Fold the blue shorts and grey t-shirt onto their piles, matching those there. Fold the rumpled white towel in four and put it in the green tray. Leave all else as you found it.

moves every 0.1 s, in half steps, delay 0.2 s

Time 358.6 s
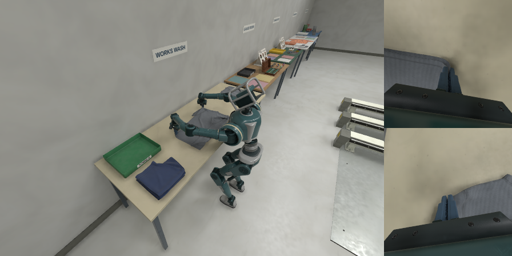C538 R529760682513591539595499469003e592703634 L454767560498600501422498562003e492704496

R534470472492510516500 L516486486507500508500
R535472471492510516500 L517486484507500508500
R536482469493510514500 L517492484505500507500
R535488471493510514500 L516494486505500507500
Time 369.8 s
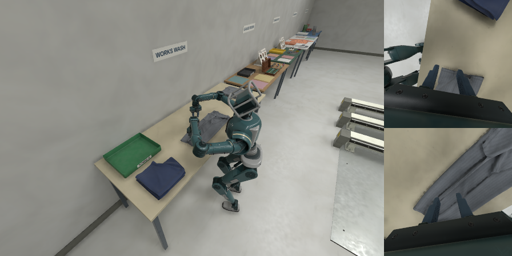C538 R503734584499600503590499545039e566693622 L500734497500600500413500550043e509681423

R472508466497488501500 L507506513500466500500
R472508466497488501500 L506508514500466500500
R472508466498490499500 L508508515502466501500
R472508466498490499500e472494470 L510508516502466501500
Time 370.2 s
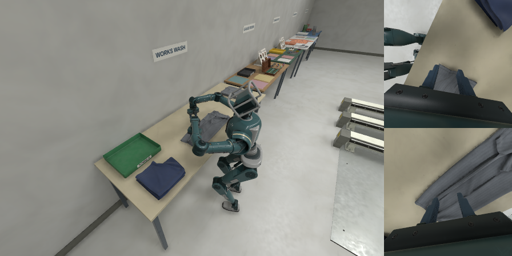C538 R498736578500600501586500552044e561694618 L502735500500600500404500529043e508680425

R474512467499488502500 L508510515505466503500
R474512467501490503500 L508514515507466504500
R474518467502490501500 L510518516508466502500
R472520466502490501500 L509520518510466503500e500498504
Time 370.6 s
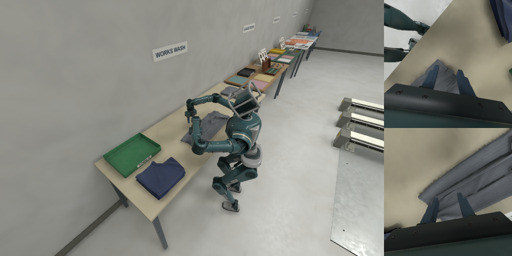C538 R491738570500600501581500559044e554694610 L504738504498600503400498501043e508680427

R474524467501490503500 L509524518509466505500
R474526467501490503500 L509526518509466505500
R474530467501490503500 L511530519508466502500
R472532466502490501500 L509532518508466502500
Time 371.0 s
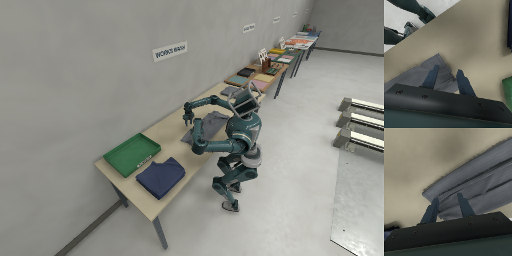C538 R486743563498600501576500565044e549696603 L506743507494599508403496476043e507680428

R474534467502488501500 L509532518509466505500
R474536467501488503500 L511536519509466505500
R476538468501490503500 L511538519509466505500
R474538467501490503500 L511538519509466505500
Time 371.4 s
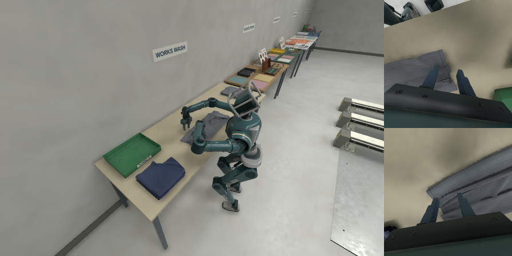C538 R481749556498600502571500570044e545698597 L507749511490599512411496455043e506682430

R475540465502490501500 L510540516509466505500
R475540465502490501500 L511542519508466502500e490514529
R477540466501490503500 L511542519508466502500e490514529
R477538470501490503500 L509538518509470505500e492516529
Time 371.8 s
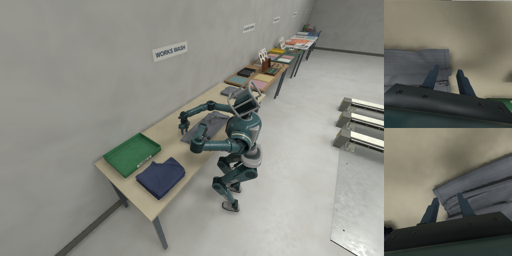C538 R475758549497600503566500575044e541702589 L510757515484598515425498434043e504685435

R485524481 L506524510505480503500
hold
hold
L500500500
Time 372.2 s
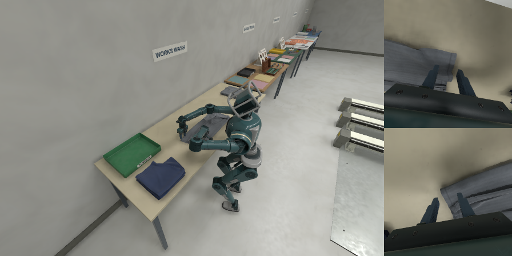C538 R472764544496600504562500579044e538706580 L511764518480597516438500421043e502688440

R500500500
hold
R502520501 L500518500
R504556502498500499500 L502552501
R504564502 L502560501
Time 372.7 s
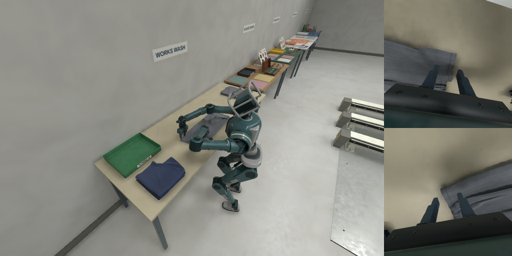C538 R472764544496600503562500578044e538707581 L511764518480597516438500421043e502689441

R501536503 L502536501500502500500
R500506500 L500508500
hold
hold
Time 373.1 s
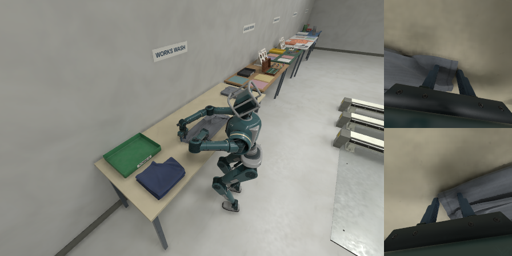C538 R472774544496600503562500578044e539711581 L511773518480597516438500422043e501694442

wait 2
R500504500 L500502500
R500508500 L499506502
R500508500 L499508502
R500508500 L499506502
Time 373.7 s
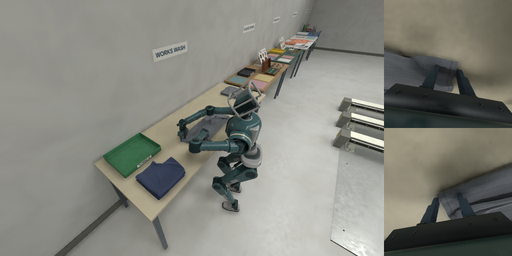C538 R472774545496600503562500578044e539711581 L511773518480597516437500422043e501694442

R500508500 L497506501
L497506501
L497508501
R500508500500500500491 L497508501500500500490
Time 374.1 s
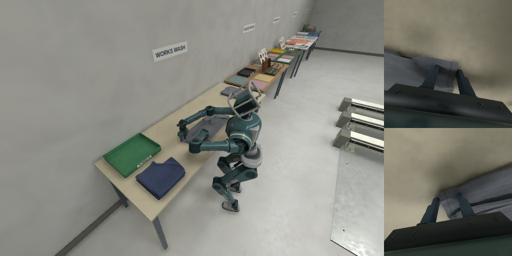C538 R472775544496600503562500578044e539711580 L511775518480597517437500422043e501695443

L498506499497498501490
L498506499497498501495
hold
R500508500498500499490 L499508497500500500490
L498508499500500500490
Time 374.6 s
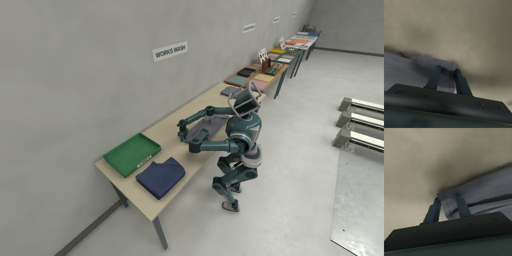C538 R472775545496600503562500578036e539711580 L511775519480597516438500422034e501695443

R498508499
L497506496497500501500
R498508499499500502490 L497508496497500501490
L499508497497500501490
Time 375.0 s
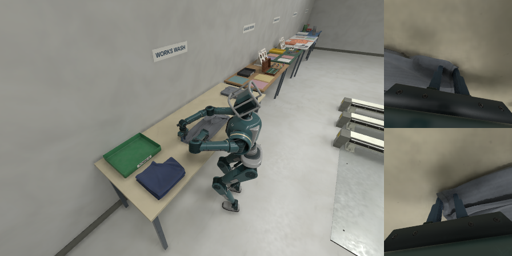C538 R472775545497600503562500578027e539712580 L511775519480596517438501422026e501695443

hold
hold
R500508500500500500491 L499508497498500499492
hold
